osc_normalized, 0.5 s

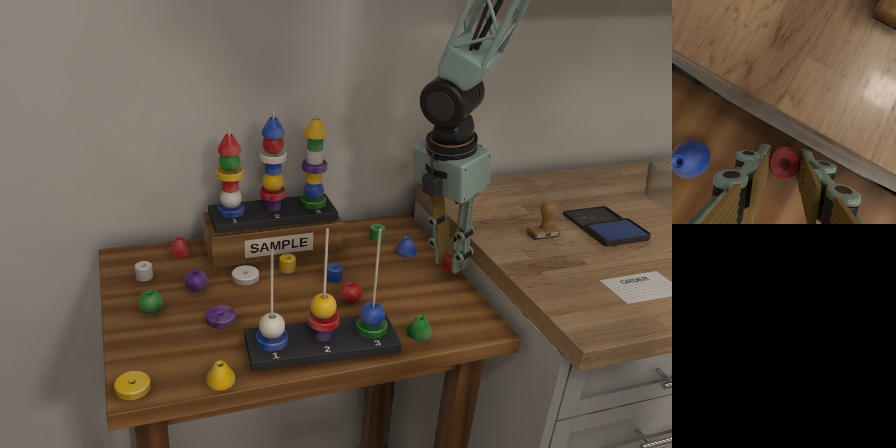R 808 125 43, 6 -16 -98, -93 -37 0, 31. Base. Camera -197 729 720, 83 -30 -47, -31 -95 5

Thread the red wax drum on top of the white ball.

[-0.071, 0.395, 0.545, 0.001, -0.005, 0.359, 0.71, 0.000, 0.000, 0.000]
